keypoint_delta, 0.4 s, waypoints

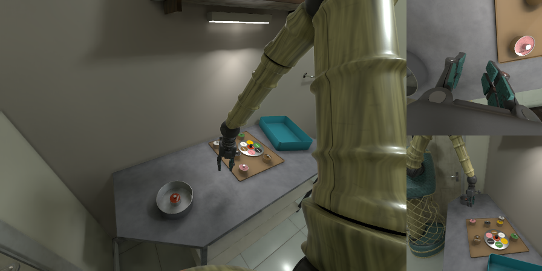R 115 589 552, -1 100 0, 100 1 -4, 46. Base. Camera 719, 0 58 81, 100 0 0

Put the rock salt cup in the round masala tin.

R617518561502501500502500500 B500500500
